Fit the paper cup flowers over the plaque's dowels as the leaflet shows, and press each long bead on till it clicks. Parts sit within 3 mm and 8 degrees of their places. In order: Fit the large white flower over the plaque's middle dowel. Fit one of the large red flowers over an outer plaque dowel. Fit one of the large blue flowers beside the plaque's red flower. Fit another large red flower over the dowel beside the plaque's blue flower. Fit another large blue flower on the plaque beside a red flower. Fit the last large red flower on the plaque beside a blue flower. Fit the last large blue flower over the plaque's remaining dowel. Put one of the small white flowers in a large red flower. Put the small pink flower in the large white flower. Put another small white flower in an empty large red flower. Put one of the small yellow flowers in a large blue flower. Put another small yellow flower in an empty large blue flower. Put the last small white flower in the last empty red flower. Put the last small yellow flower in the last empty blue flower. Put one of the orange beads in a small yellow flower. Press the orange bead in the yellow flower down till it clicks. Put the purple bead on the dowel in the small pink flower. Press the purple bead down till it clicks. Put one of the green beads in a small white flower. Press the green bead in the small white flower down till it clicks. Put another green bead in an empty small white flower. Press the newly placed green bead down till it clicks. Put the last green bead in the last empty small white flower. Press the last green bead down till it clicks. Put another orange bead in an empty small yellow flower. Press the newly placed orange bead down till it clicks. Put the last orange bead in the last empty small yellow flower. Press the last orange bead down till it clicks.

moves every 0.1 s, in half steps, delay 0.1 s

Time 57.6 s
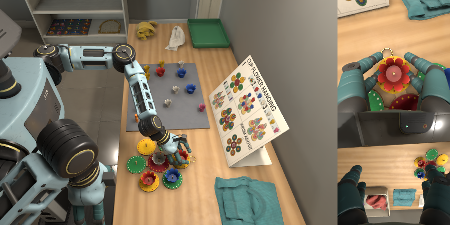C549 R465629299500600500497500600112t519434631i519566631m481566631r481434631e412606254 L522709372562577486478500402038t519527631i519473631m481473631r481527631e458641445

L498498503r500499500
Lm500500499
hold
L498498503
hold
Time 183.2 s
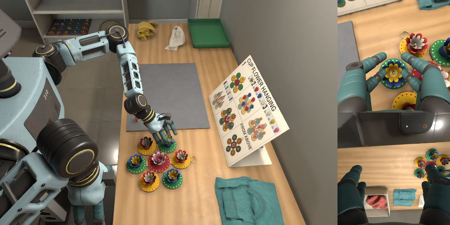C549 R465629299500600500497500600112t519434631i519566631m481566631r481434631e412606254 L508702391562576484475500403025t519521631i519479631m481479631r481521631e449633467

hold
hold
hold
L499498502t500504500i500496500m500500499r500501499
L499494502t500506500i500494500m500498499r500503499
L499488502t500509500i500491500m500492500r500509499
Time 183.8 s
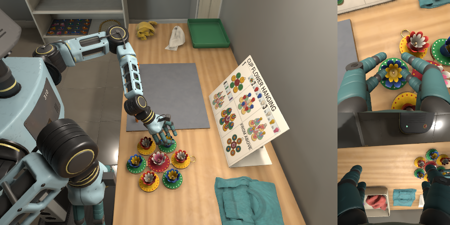C549 R465629299500600500497500600112t519434631i519566631m481566631r481434631e412606254 L508703391562576484475500403027t519522631i519479631m481479631r481521631e449634467

L496480505500502500500t500496500i500503500m500499500r500501500
L487460510500508503500t500494499i500508499m500506499r500494499
L477442520501516506500t500490498i500514497m500513498r500487498e473458535
L460434535503526510500t500497500i500503500m500503501r500497501
L446440547506536512500t500498500i500502500m500501500r500499500
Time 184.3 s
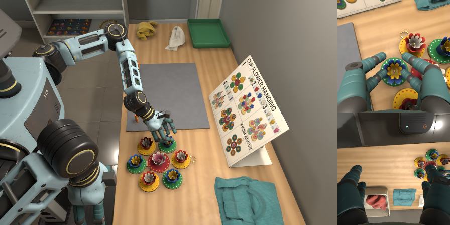C549 R465629299500600500497500600112t519434631i519566631m481566631r481434631e412606253 L506697392560578481470500405021t519519630i519483630m481483630r481518630e445629472

L435452554506542515500t500501501i500497501m500497501r500502501
L433464557506546515500r500501501
L430476557508548516500
L431482556509548515500
L429490556509548515500
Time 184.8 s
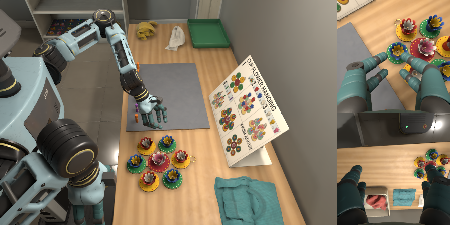C549 R465629299500600500497500600112t519434631i519566631m481566631r481434631e412606253 L494689402547583471447500415023t519520631i519481631m481481631r481520631e434624484

L427494555510548513500
L427500555512548514500
L427506555513548513500
L430514552513546513500
L435522548513542510500
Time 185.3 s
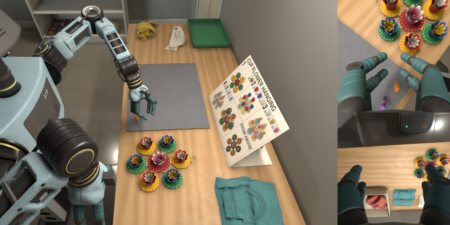C549 R465629299500600500497500600112t519434631i519566631m481566631r481434631e412605253 L479689414528589465421501439023t519520631i519480631m481481631r481520631e417627494

L447530540511536509500
L460536529508526506500
L474528518506516505500
L485516509503508502500
L492506504
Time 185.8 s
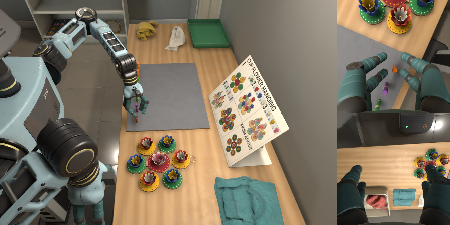C549 R465629299500600500497500600112t519434631i519566631m481566631r481434631e412605254 L470694420517592465410500455023t519520631i519480631m481481631r481520631e412630496

hold
hold
hold
L500512500
L498524499502500501500
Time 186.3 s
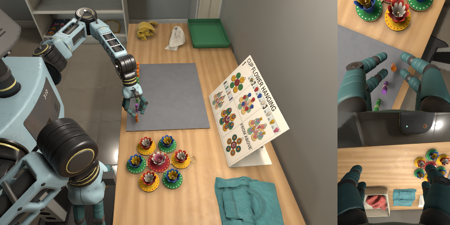C549 R465629299500600500497500600112t519434631i519566631m481566631r481434631e412605254 L470695420516593466410500457023t519520631i519480631m481481631r481520631e411631496

L498536499
L498540499t500495500i500504500m500504500r500495500
L498536499
L497530500t500495500m500504500r500494500e511496496
L497518500t500495500i500504500m500504500r500494500e508494496
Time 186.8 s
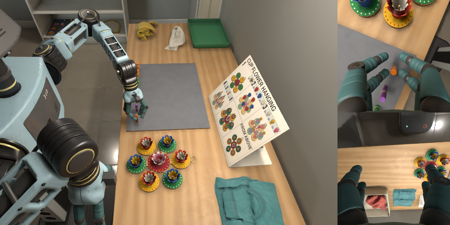C549 R465629299500600500497500600112t519434631i519566631m481566631r481434631e412605253 L470702420516593466410499457015t519515631i519484631m481484631r481515631e414631496

Lt500495500i500504500m500504500r500495500e504496498
Lt500495500i500504500m500504500r500494500
Lt500495500i500504500m500499500r500500499
L498492499t500495500i500504500r500500499
L498480499t500495500i500504501
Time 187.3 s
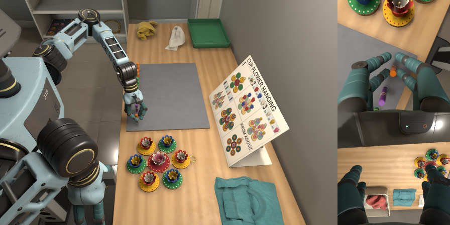C549 R465629299500600500497500600112t519434631i519566631m481566631r481434631e412606254 L470703420516593466410500457002t519508631i519489631m481484631r481513631e414631495

L498464499i500504501
L499452502i500504500
L499460502t500498499i500502499m500503499r500498499
Lt500494497i500508496m500508497r500492497
Lt500496498i500505497m500506498r500495498
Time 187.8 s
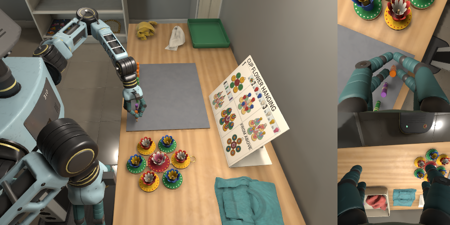C549 R465629299500600500497500600112t519434631i519566631m481566631r481434631e412606254 L470696420516593466410500457000t519505631i519492631m481485631r481512631e413630496

hold
Lm500504499
hold
hold
Lt500498499i500504498
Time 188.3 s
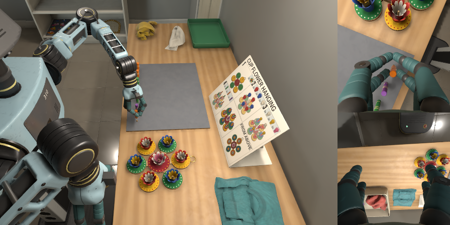C549 R465629299500600500497500600112t519434631i519566631m481566631r481434631e412606254 L470696420516593466410500457000t519504631i519492631m481486631r481512631e412630496

hold
hold
hold
Lr500496499
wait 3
L498496499
L502478491
